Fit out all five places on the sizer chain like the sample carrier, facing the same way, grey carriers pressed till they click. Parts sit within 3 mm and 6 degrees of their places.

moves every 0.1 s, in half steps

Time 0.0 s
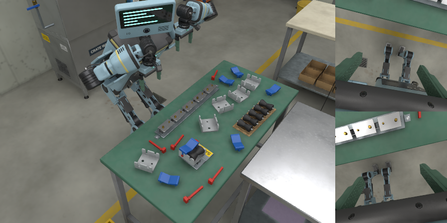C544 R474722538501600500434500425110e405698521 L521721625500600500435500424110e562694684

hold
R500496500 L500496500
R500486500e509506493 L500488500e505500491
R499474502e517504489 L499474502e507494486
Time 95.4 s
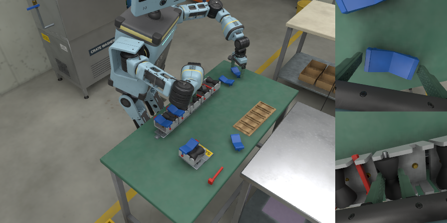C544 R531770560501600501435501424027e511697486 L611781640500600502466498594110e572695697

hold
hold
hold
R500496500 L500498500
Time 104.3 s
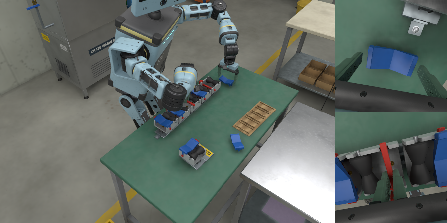C544 R521766552501600500435501424009e502694478 L591780617500600501423499564110e576692685

R500500500 L497520501
hold
L500502500
hold
hold
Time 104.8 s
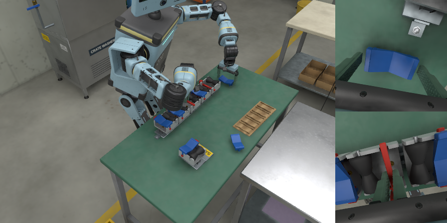C544 R521766552501600500435501424009e502694478 L590781617500600501423499564110e576693685

R500516500
R500530500
R500532500
R500524500
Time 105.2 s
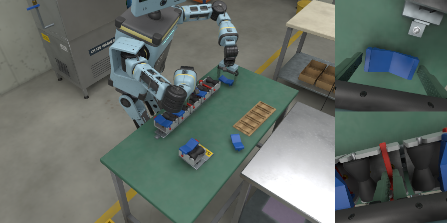C544 R522771552501600500435500424009e502697479 L590781617500600501423499564110e576693685

R500514500
hold
hold
hold
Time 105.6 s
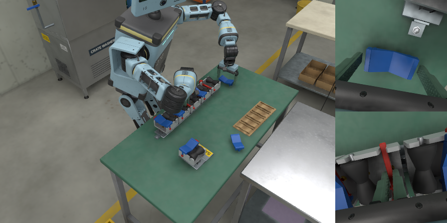C544 R521772552501600500435501424009e502699479 L590781617500600501423499564110e576693685

hold
R500500500500500500512 L500500500500498500478
hold
hold
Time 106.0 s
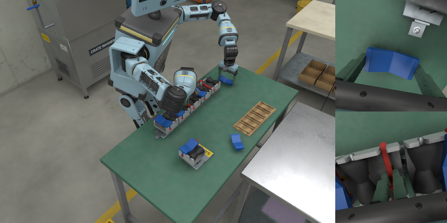C544 R521772552501600500435500424009e502699479 L590781617500600501423499564093e576693685

hold
hold
L500500500500500500494
L500498500
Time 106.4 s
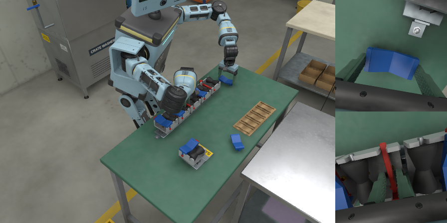C544 R521772552501600500435501424021e502699479 L590781617500600501423499564093e576693685

R502484501 L497484497
R502464501e501472498 L494462493
R500440500e497456497 L486430486
R501426496500498500540e494450493 L475406480500502500500
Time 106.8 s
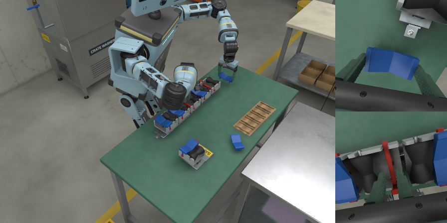C544 R522763552501600500435501424021e502693478 L588770615501600501423500564093e576689685

R515442482500494500540 L465400472
R531472467499488502540 L457412467
R557490442500480500540 L454438462e503464469
R575498423500472500540 L451472459
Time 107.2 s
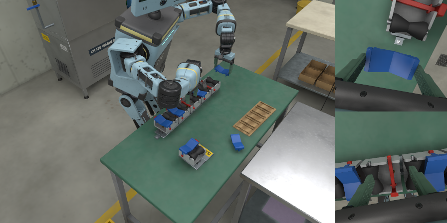C544 R531757543501600500444501417077e497688475 L579754608501600501423500564093e576680682

R586500410500468500540 L451492459
R589502407500466500500 L451500461500502500500
R590500405500466500500 L451500461
R590500405500466500500e502496501 L451500459
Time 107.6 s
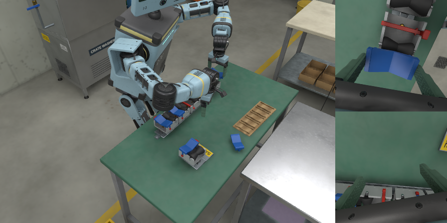C544 R550757523500600500465501406109e492688472 L569754599501600501424500565093e578679673

R590504405500466500500e512498507 L452502461
R593508404498466499500e523506513 L454506464
R592520406499464497500e531516520 L462512469499502502500e501500456
R591534408499464497500e541524528 L471518474
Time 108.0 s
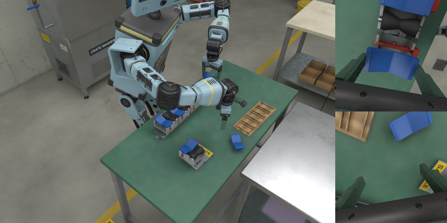C544 R569760502500600501490501400109e497689474 L560756591501600501424500566093e579679663

R585542414498468499500e548530537 L481516482
R575546423498472499500e553534543 L486514491500500500500
R557536442498478499500 L495508496
R537526462498484499500 L498504499
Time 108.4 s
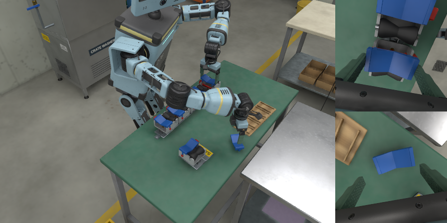C544 R582767488500600500507500400109e507695483 L558758589501600501424500565093e579680659

R520514482
hold
hold
hold
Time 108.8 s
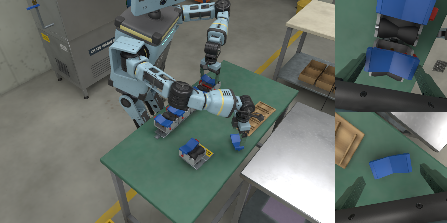C544 R585769486500600500511500401109e509697485 L557758589501600501424500566093e579681659

R502510501 L499506502
R502520501501498498500 L499512502
R501530503 L499518502
R500534500 L500520500
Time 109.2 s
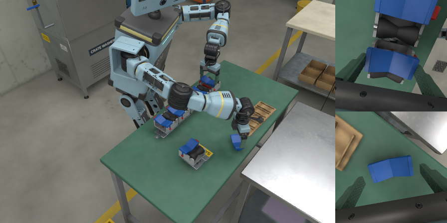C544 R585772486501600500511500401109e509699485 L557761590501600501424500565093e579682659

R500536500 L500522500
R500532500 L500520500
R499524502 L500518500
R500514500 L500514500
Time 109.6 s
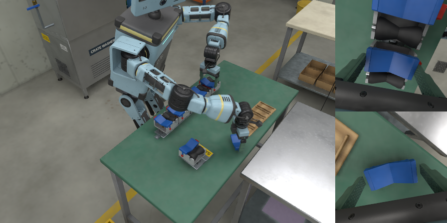C544 R585779486501600500512500401109e510703487 L557765590501600501425500566093e579685659

R500506500 L500508500
R500504500
hold
hold
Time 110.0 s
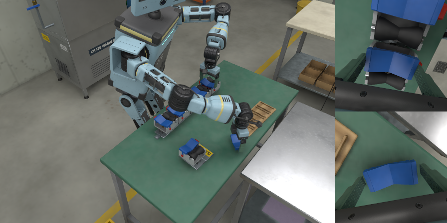C544 R585780486501600500511500401109e510704487 L557766590501600501425500566093e579685658

R500500500500500500478 L500502500501500498511
hold
L500500500
hold
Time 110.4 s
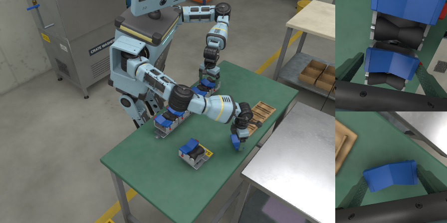C544 R585780486501600500511500401093e510704487 L557766590501600501425500566104e579685658

R499496502 L502496501
R493480506498498499494 L503482503
R486460514498496499500 L505462510
R469432533500490500500e469450463 L515436529
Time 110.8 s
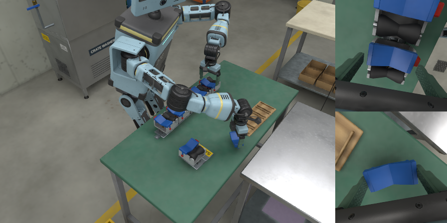C544 R583774488501600499514499401093e508701484 L558761591501600501425500566104e579683660

R451412552502484501500e457438454 L526420550
R434404570502476501500 L541430575
R420412584501472503500 L552456596e480480614
R416436591499470502500 L561478607e471492621
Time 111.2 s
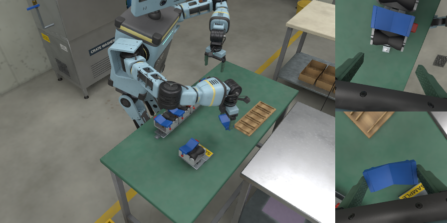C544 R568755504502600499531499405093e498689475 L568748609501600501424500566104e576676679

R413466594499470502500 L561492612e462504620
R410488595501470503500 L563500613e456516616
R411496593501470503500 L563500613e450516603
R411500593501468503500 L565500613e447518593
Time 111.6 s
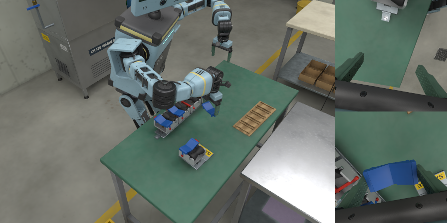C544 R550753523502600499551498414093e492685472 L581747633501600501424500566104e567678704

R412502596502468501500 L565500613e444514584
R412506596502468501500 L563502613
R415502592500470500500 L564500611
R424512581499474502500 L560512609
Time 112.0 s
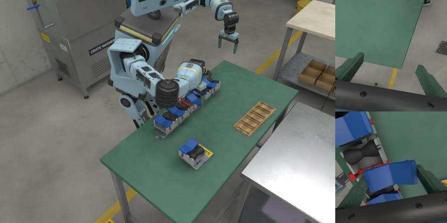C544 R531754543502600499569498428093e495686474 L594748657500600501424499565104e555682720

R438518565501478503500e536506524 L557516600
R461520541501486503500 L545516576
R482514519500494500500 L529512549
R493508506 L514506524
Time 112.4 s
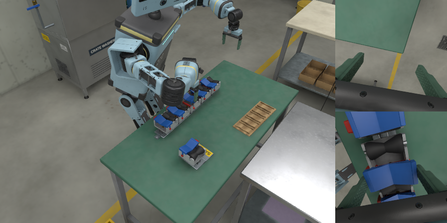C544 R524757551501600499575499434093e501687478 L602751672500600501424499565104e549686726

R497504501502498501500
hold
R500500500500500500500
hold
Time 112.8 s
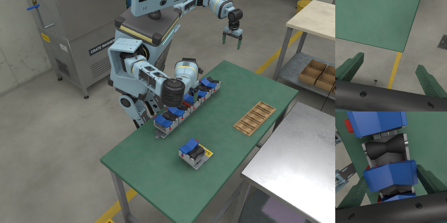C544 R524758551501600500576499435093e501688478 L603751672500600502424499565104e549686726

hold
R500504500
R501510498 L500500500
R499516497
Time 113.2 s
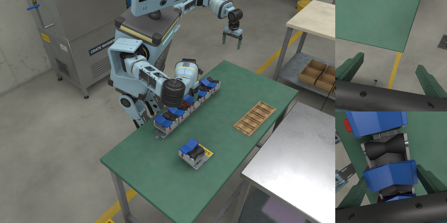C544 R524759551501600500576499435093e501688478 L603751672500600502424499565104e549686726

R500520500
R500520500
R500520500
R500520500
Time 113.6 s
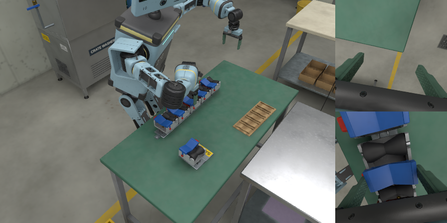C544 R523763551501600500576499435093e502691478 L603751672500600502424499565104e549686726

R500518500
hold
R500502500
R500502500
hold
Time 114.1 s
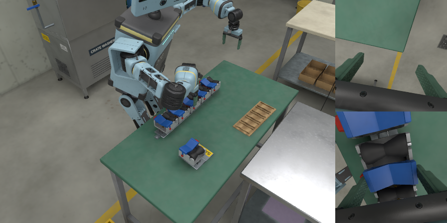C544 R524765550501600500576499435093e502693478 L603751672500600502424499565104e549686726

R500502500500500500511
hold
hold
hold
R500498500
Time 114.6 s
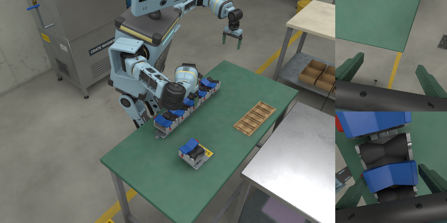C544 R524765550501600500576499435104e502693478 L603751672500600502424499565104e549686726

R501486498
R501468492
R500440470
R500416442
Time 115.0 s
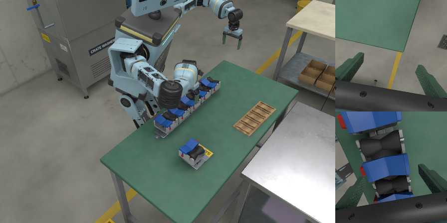C544 R524758548501600500576499435104e498689476 L603751673500600502424499565104e549686726

R499422410e402450447
R498448382
R499476368
R499492363
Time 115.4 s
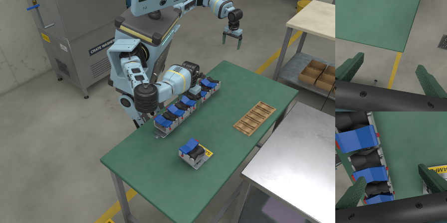C544 R524746521501600500576499435104e474683464 L602751672500600502424499565104e549686726

R501498364
R501500364
R501502364e424508493
R501504364e437504498
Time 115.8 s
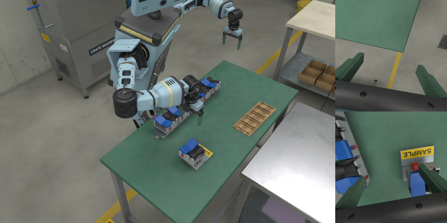C544 R524746491501600500576499435104e453686461 L602751672500600502424499565104e549686726

R501510370
R502516379
R500520406
R501514439
